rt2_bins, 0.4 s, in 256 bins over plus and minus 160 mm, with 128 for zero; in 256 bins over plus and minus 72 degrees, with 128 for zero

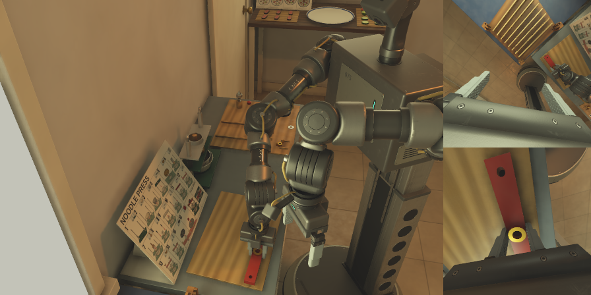R 478 77 23, 0 0 -100, -82 57 0, 36. L 517 391 471, 0 0 -100, 0 -100 0, 110. Base. Camera 831 888 1168, -22 -76 -61, -95 31 -4

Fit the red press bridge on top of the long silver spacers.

0 130 121 148 128 128 128 255 128 128 128 128 128 128 0 128 128 128
